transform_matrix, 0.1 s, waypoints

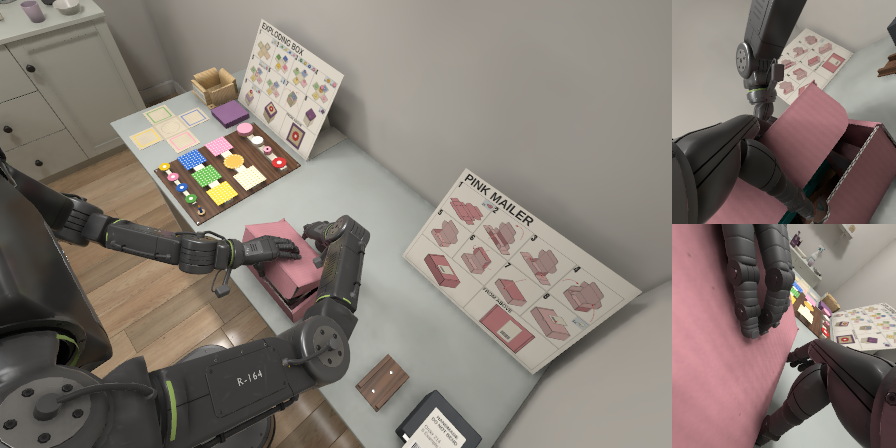R 536 -11 64, 0 0 -100, 5 100 0, 81, tips 12 -11 103, 17 88 105, 3 90 106, -11 90 102, -24 88 86. L 422 -8 107, 34 -12 -93, -88 31 -36, 81, tips 12 9 104, 18 -91 104, 3 -90 105, -11 -90 102, -24 -87 86. Base. Camera 233 -365 858, 41 39 -82, 74 -67 5
right matrix: -0.999 0.045 0.002 0.536 0.045 0.999 0.003 -0.011 -0.002 0.003 -1.000 0.064; gripper: 0.081; thumb: 0.012 -0.011 0.103; index: 0.017 0.088 0.105; middle: 0.003 0.090 0.106; ring: -0.011 0.090 0.102; little: -0.024 0.088 0.086
left matrix: -0.333 -0.879 0.341 0.422 -0.943 0.310 -0.122 -0.008 0.001 -0.362 -0.932 0.107; gripper: 0.081; thumb: 0.012 0.009 0.104; index: 0.018 -0.091 0.104; middle: 0.003 -0.090 0.105; ring: -0.011 -0.090 0.102; little: -0.024 -0.087 0.086
base: 0.000 0.000 0.000

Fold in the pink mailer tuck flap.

right matrix: -0.999 0.041 0.000 0.534 0.041 0.999 0.001 -0.011 0.000 0.001 -1.000 0.063; thumb: 0.015 -0.010 0.104; index: 0.020 0.089 0.104; middle: 0.003 0.089 0.105; ring: -0.011 0.089 0.102
left matrix: -0.333 -0.883 0.330 0.428 -0.943 0.313 -0.114 -0.008 -0.002 -0.350 -0.937 0.107; gripper: 0.068; thumb: 0.011 0.002 0.105; index: 0.018 -0.088 0.105; middle: 0.003 -0.089 0.106; little: -0.024 -0.088 0.085
